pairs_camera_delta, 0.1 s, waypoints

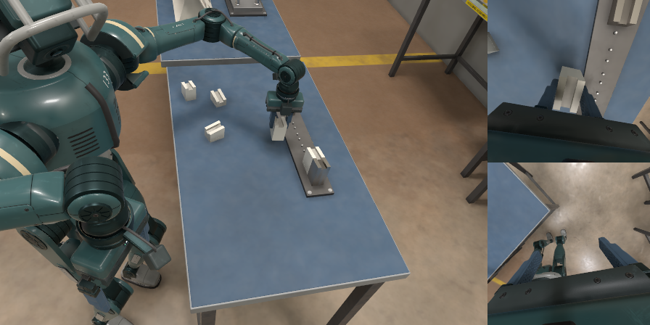R -190 167 582, -9 65 75, -32 70 -64, 110. L 117 -127 1225, -11 65 75, 99 2 13, 40. Base. Camera 1813, 9 -65 -75

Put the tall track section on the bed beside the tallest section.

R: position x=+0 y=+0 z=+0 | L: position x=+71 y=+32 z=-22 rotation rx=+0.7 ry=-2.7 rz=-4.1 grip=-5 | base forward=+0 left=+0 turn_left=+0.0
